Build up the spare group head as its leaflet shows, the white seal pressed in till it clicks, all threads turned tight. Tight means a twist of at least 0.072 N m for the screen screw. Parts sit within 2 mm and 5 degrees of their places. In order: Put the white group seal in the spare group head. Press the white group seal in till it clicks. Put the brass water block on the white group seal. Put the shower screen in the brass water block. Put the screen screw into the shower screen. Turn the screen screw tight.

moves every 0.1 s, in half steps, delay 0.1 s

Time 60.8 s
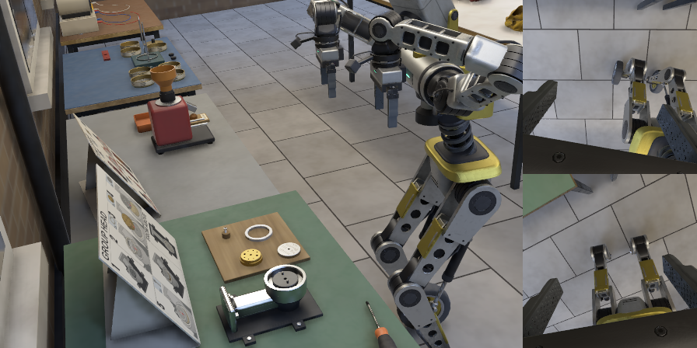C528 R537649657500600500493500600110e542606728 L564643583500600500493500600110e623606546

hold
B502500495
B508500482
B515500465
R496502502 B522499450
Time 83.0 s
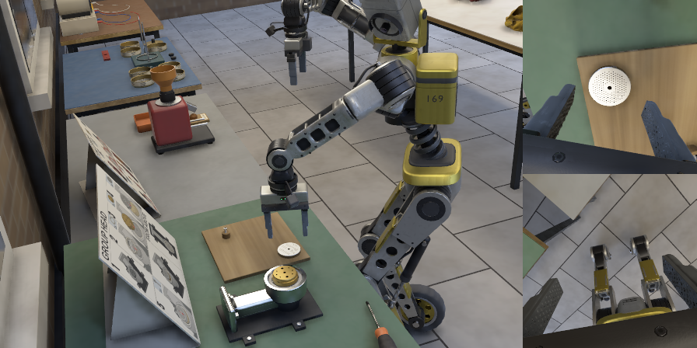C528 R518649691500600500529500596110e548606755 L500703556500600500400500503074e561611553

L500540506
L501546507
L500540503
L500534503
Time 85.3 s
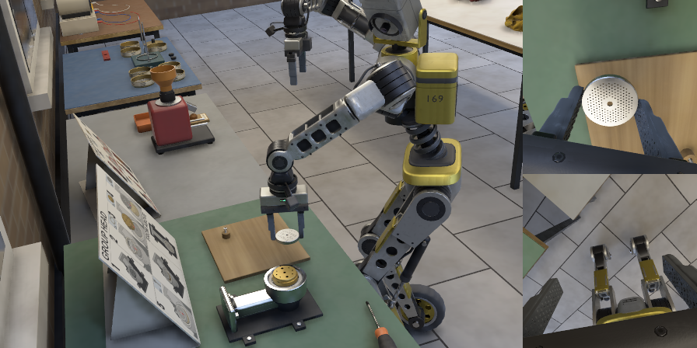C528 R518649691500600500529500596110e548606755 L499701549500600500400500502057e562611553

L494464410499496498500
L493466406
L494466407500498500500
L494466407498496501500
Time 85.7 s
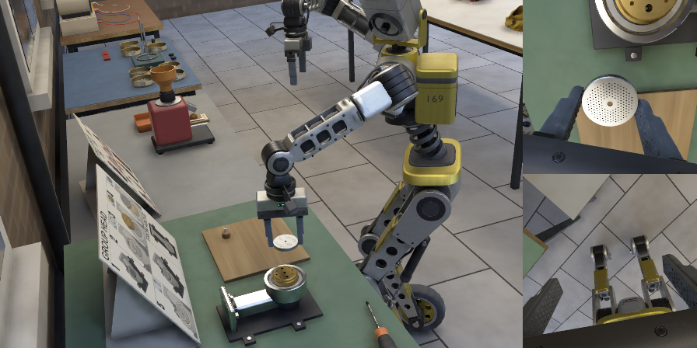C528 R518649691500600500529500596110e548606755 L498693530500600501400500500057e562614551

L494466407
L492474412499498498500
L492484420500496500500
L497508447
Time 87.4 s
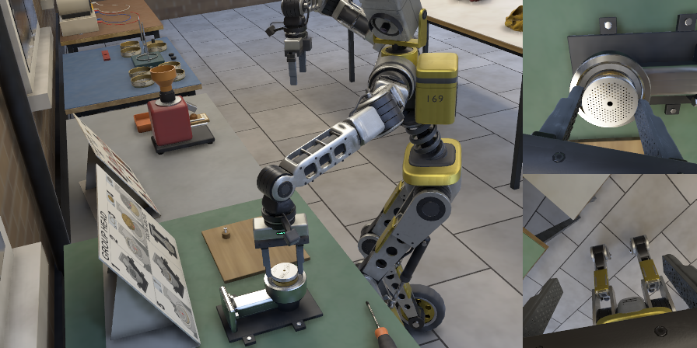C528 R518649691500600500529500596110e548606755 L496696508500600500400500497057e554626549

hold
L500500500500500500511
hold
hold
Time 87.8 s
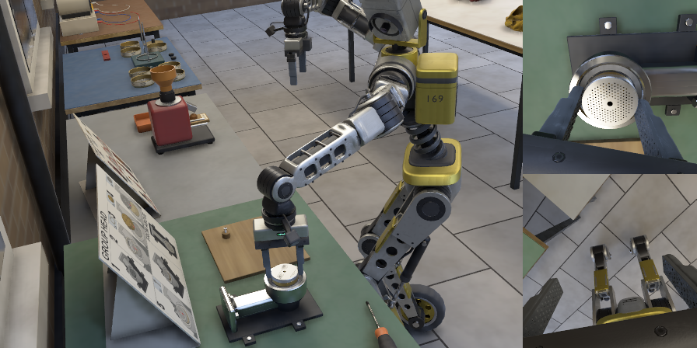C528 R518649691500600500529500596110e548606755 L496696508500600500400500497068e554626549

hold
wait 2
L500476500
L498454504500498500500
L492450518500494500500
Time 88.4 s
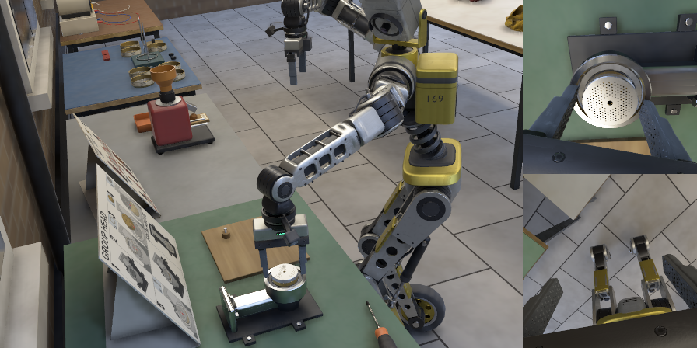C528 R518649691500600500529500596110e548606755 L496695508500600500400500497068e554626549

L482466537500488500500
L467486560500478500500
L457500579500470500500
L451508590500468500500
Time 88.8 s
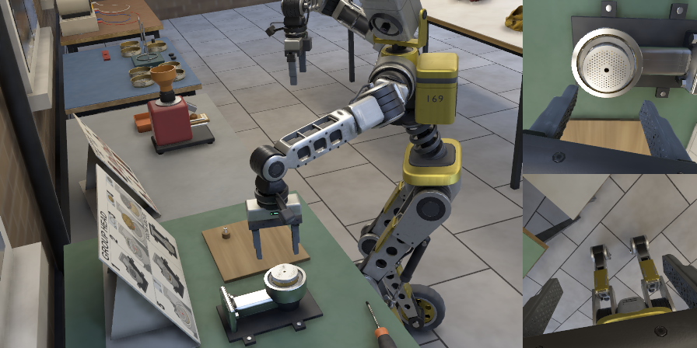C528 R518649691500600500529500596110e548606755 L492687516500600500401500487068e555621550

L451510593500468500500
L451512593500466500500
L451510593501466502500
L451510593501466502500
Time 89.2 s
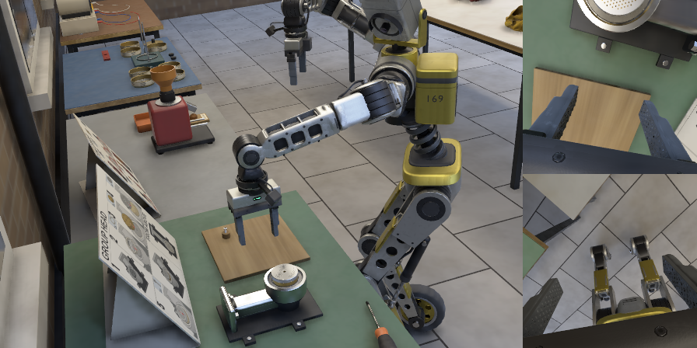C528 R518649691500600500529500596110e548606755 L482689535500600499407500464068e550620552

L451510593501466502500
L450510591500466500500e447486530
L450510591500466500500
L453510589501466502500
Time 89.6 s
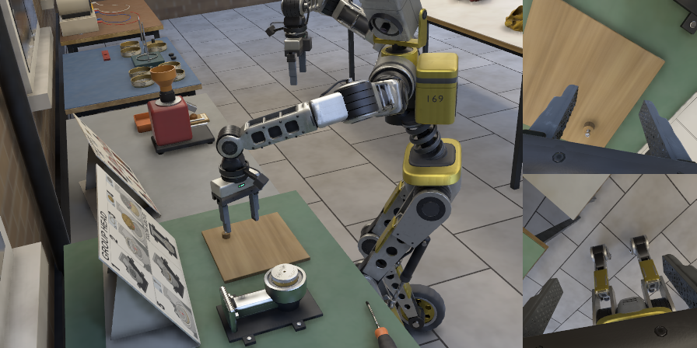C528 R518649691500600500529500596110e548606755 L470692557500600499420500439068e538617558

L456512583501466502500
L461518574501468502500
L464524563501472502500
L477532538501478502500
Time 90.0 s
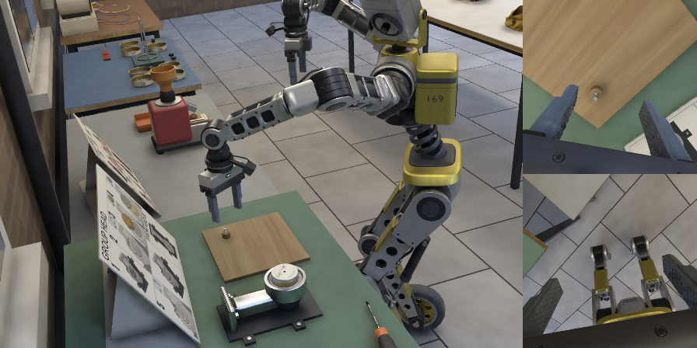C528 R518649691500600500529500596110e548606755 L462695573500600499435500424068e529615566

L491538514501484502500
L498526501501490502500
hold
hold
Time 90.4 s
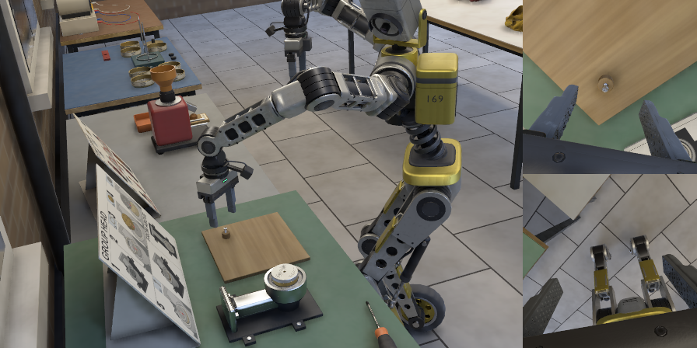C528 R518649691500600500529500596110e548606755 L459701578500600500446500416068e524616570

hold
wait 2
L501510504500500500460
L501522510500500500460
L501530510500500500460
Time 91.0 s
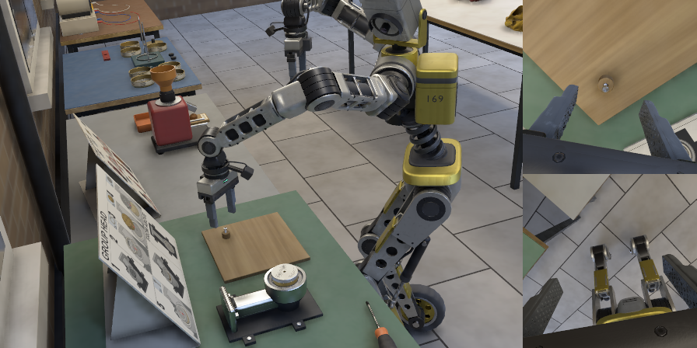C528 R518649691500600500529500596110e548606755 L459703579500600500446500416051e523617570

L501530504500500500489
L500528500
L500524500
L500514500
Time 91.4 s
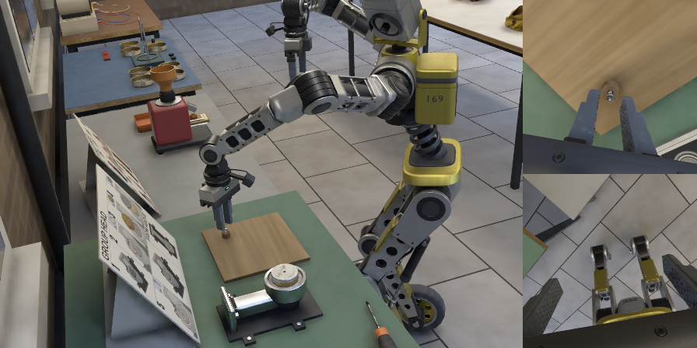C528 R518649691500600500529500596110e548606755 L459709579500600500446500416024e521619571

hold
hold
L502500499500500500476
hold
hold
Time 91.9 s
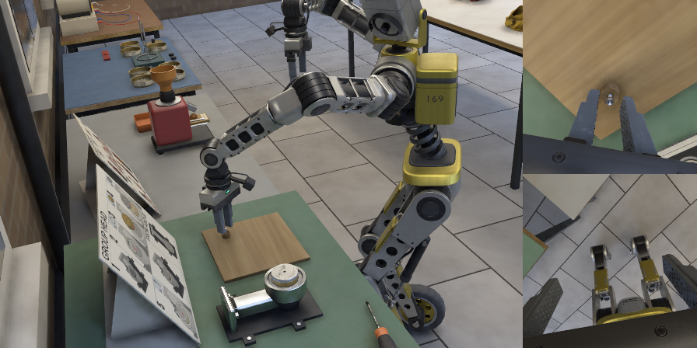C528 R518649691500600500529500596110e548606755 L459710579500600500446500416010e521619570

hold
hold
hold
L500484500
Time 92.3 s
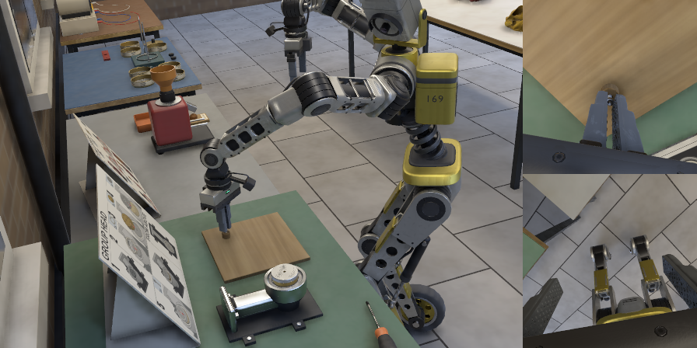C528 R518649691500600500529500596110e548606755 L459710579500600500446500416008e521619570

L500468500
L500458500
L502460499
L502464493500498500500
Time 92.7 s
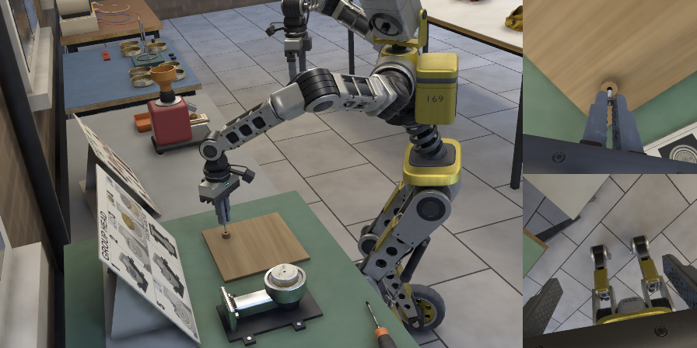C528 R518649691500600500529500596110e548606755 L459703579500600500446500416008e523617570

L505470488500494500500
L508478482500484500500
L510484481500474500500
L513488475499466498500
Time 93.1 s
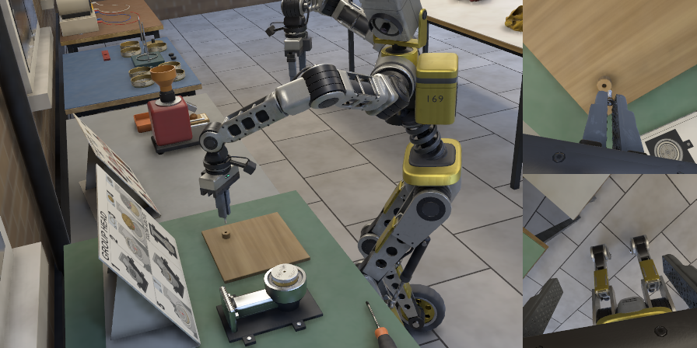C528 R518649691500600500529500596110e548606755 L461697576499600500455500410008e527614568

L516490470499464498500
L518492466500464500500
L518492466500464500500
L518492466500462500500
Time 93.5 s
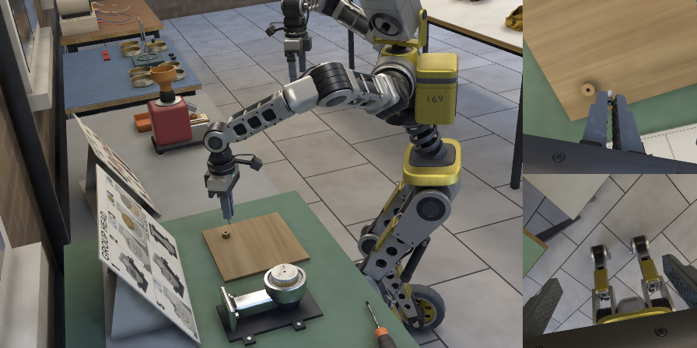C528 R518649691500600500529500596110e548606755 L464695569500600500481500402008e531612565

L518492466500462500500
L518492466499464498500
L517492464499464498500
L517492464500464500500
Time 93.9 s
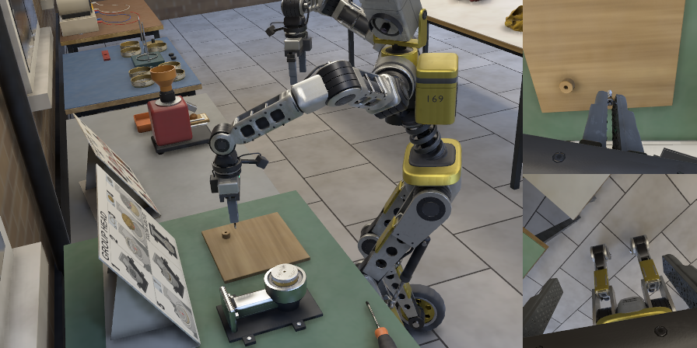C528 R518649691500600500529500596110e548606755 L468693562500600500509500400007e535611563

L518492466500462500500
L518492466500462500500
L518492466500464500500
L518492466500464500500
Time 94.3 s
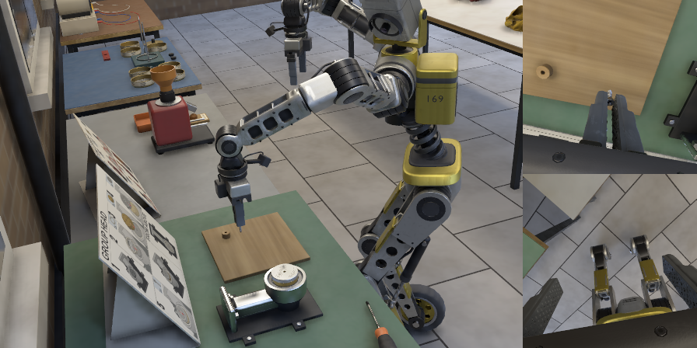C528 R518649691500600500529500596110e548606755 L472692554500600500536500407007e539610561

L518492466499464498500
L517490464499464498500
L518492463500462500500
L520492465500462500500
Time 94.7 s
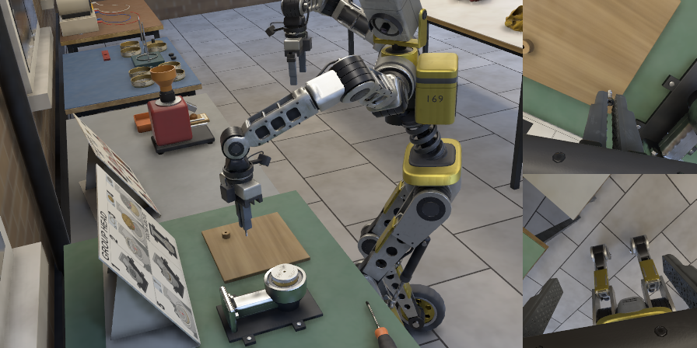C528 R518649691500600500529500596110e548606755 L476690547500600500560500420007e542609560

L518492466500464500500
L517490467500464500500
L518492466499464498500
L520492465499464498500
